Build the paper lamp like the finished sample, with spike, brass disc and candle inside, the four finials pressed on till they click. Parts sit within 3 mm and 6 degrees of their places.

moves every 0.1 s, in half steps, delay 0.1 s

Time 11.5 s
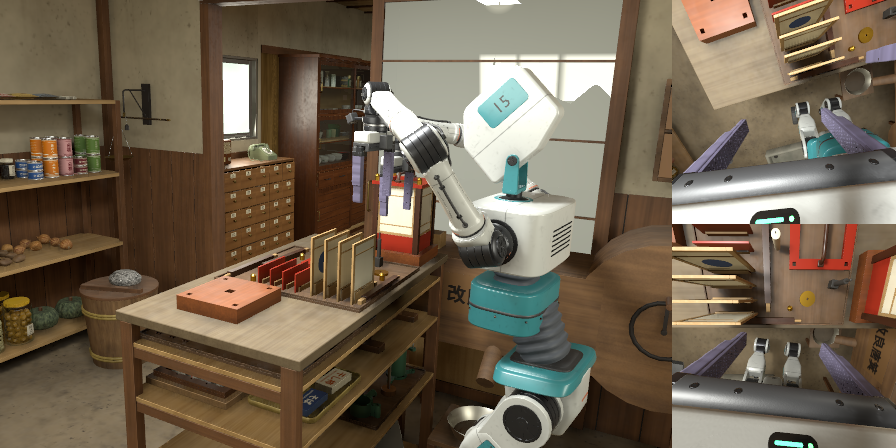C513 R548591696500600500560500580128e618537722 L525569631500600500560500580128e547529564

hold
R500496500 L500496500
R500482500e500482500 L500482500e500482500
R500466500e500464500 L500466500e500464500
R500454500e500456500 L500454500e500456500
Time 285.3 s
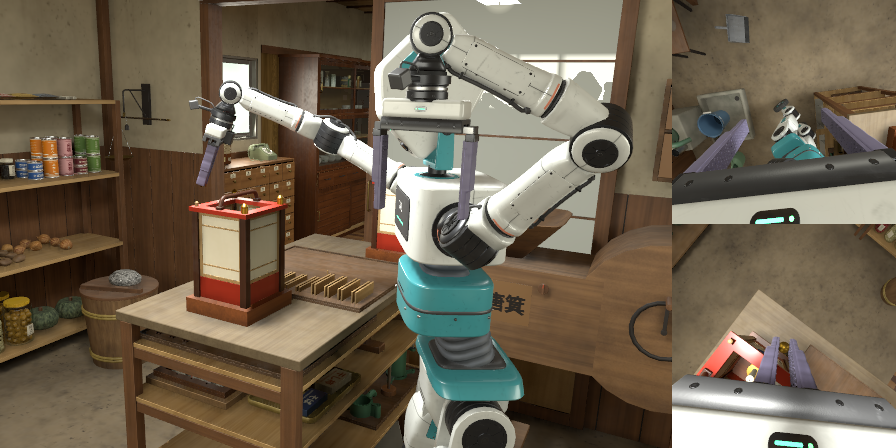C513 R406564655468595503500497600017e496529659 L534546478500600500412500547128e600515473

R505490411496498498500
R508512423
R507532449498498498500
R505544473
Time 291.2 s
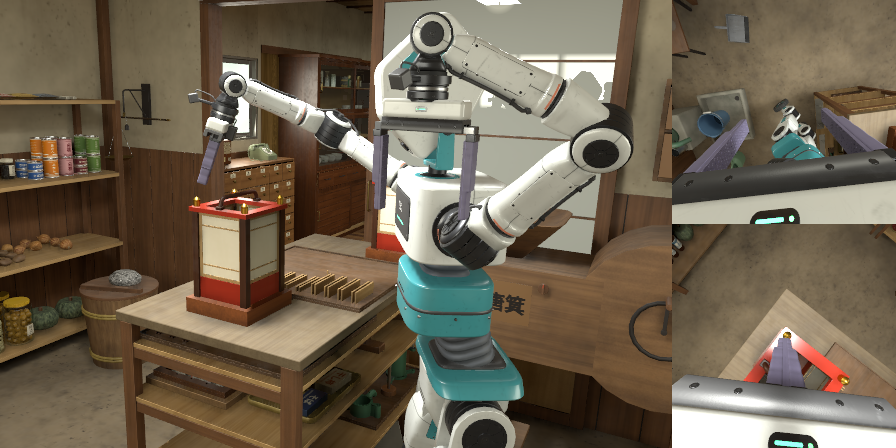C513 R417560632469595500499500600013e500525663 L534546478500600500412500547128e600515473

R602482471500500500540e549476561
R605490469500500498536e548480551
R607494467e543484542
R605494467e538486536
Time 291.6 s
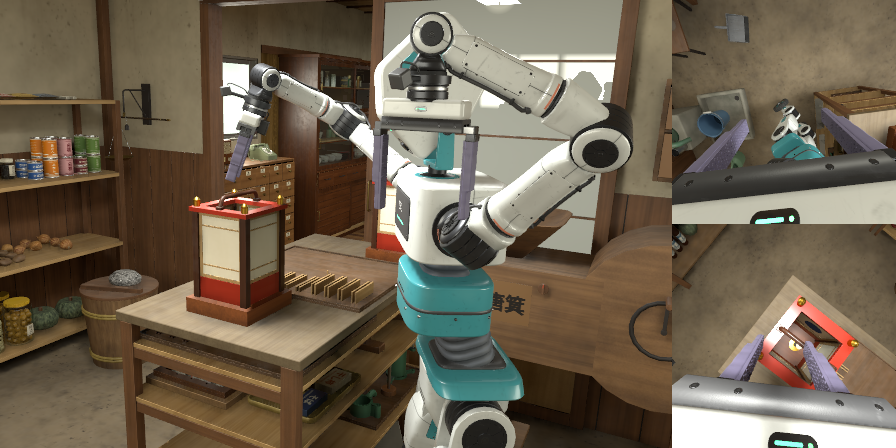C513 R439557625468595500499499600070e510520675 L534547478500600500412500547128e600515473

R605494469e537486530
R603496469
R597496470
R584496473
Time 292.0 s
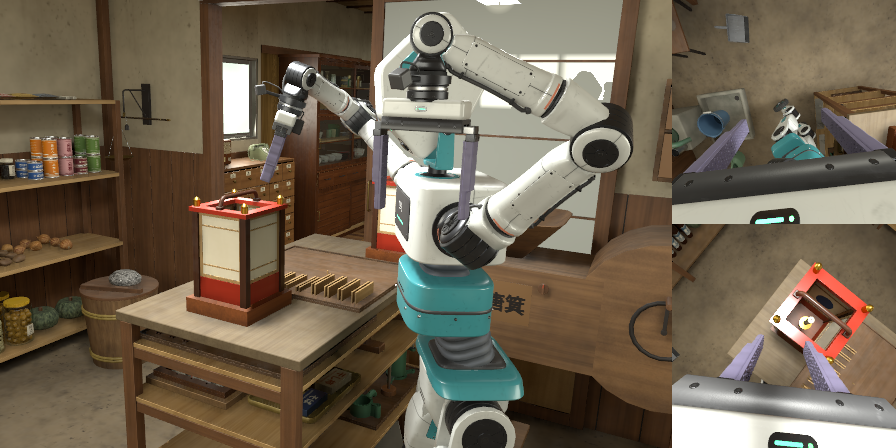C513 R461555619468595500499499600070e517517680 L534546478500600500412500547128e600515472

R572496478
R558498482e521488504
R543500488
R523500494
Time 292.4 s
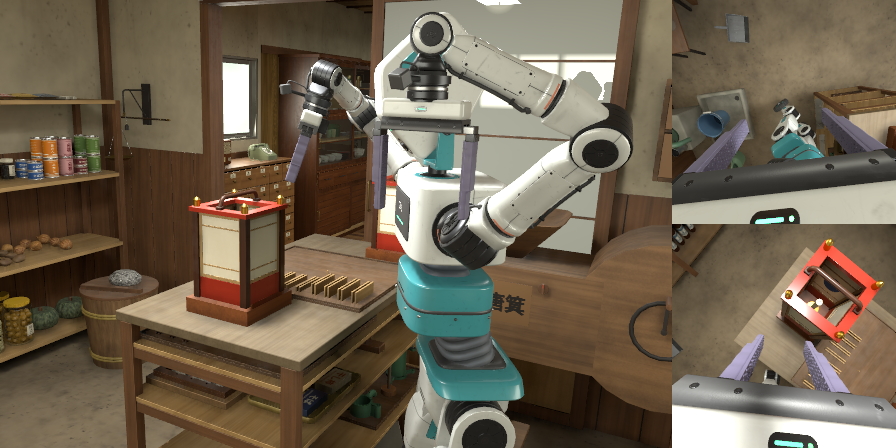C513 R474555615469595500499500600070e521515681 L534547478500600500412500547128e600515473

hold
hold
hold
hold
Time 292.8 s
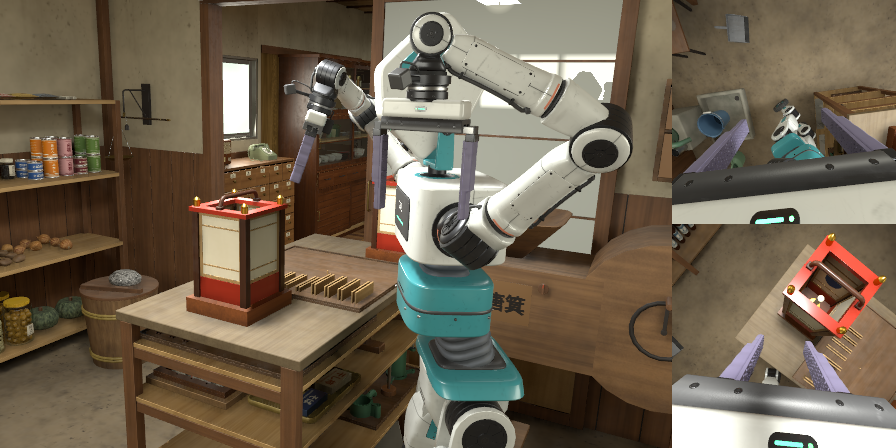C513 R475555615469595500499500600070e522515681 L534546478500600500412500547128e600515473

hold
hold
hold
hold
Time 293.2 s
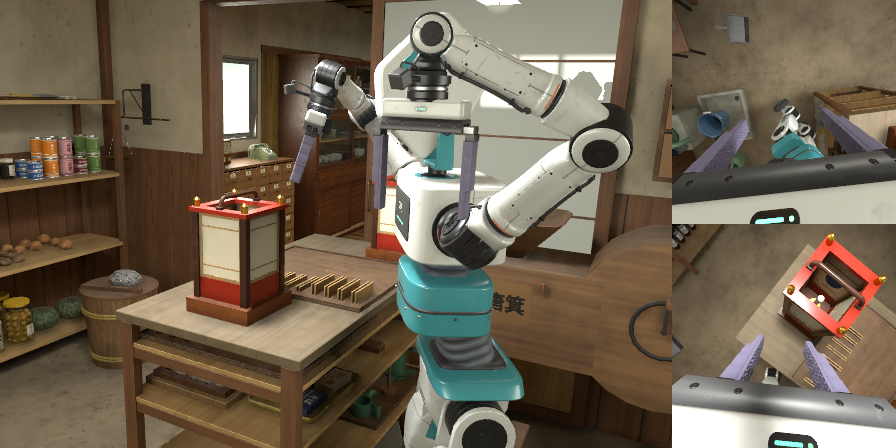C513 R475555615469595500499500600070e522515681 L534546478500600500412500547128e600515473

hold
hold
